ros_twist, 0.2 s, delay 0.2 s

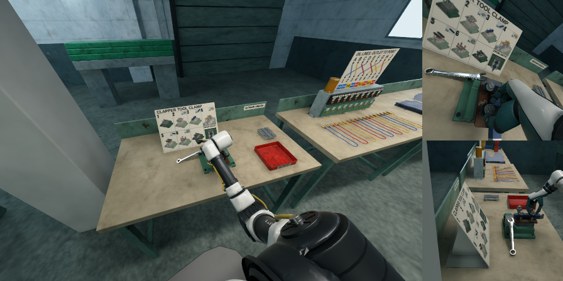R 525 -364 989, 5 7 -100, 83 -56 0, 15, tips 16 26 124, 15 68 125, 6 43 74, -10 41 66, -22 39 60. Base. Camera 63 -50 1568, 65 -41 -65, -53 -85 0

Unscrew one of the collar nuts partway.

twist: {linear: {x: -0.002, y: 0.002, z: 0.001}, angular: {x: 0.07, y: -0.23, z: -2.10}}
gripper: {position: 0.015}
thumb: {thumb_x: 0.000, thumb_y: 0.000, thumb_z: 0.000}
index: {index_x: 0.000, index_y: 0.000, index_z: 0.000}
middle: {middle_x: 0.000, middle_y: 0.000, middle_z: 0.000}
ring: {ring_x: 0.000, ring_y: 0.000, ring_z: 0.000}
little: {little_x: 0.000, little_y: 0.000, little_z: 0.000}
cmd_vel: {linear: {x: 0.000, y: 0.000}, angular: {z: 0.00}}
